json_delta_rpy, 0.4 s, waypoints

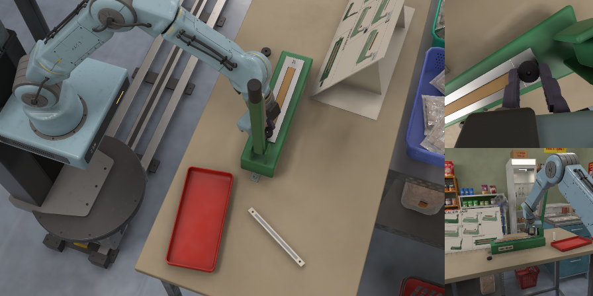R 661 85 93, 32 -11 -94, -32 -95 0, 26. Base. Camera 823 -598 1329, -18 42 -89, 94 34 -3

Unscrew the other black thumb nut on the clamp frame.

{"arm": {"position": {"x": 11.9, "y": -0.9, "z": 0.5}, "rotation": {"roll": 0.1, "pitch": 0.0, "yaw": -32.7}, "grip": 0.52}, "base": {"forward": 0.0, "left": 0.2, "turn_left": 0.0}}
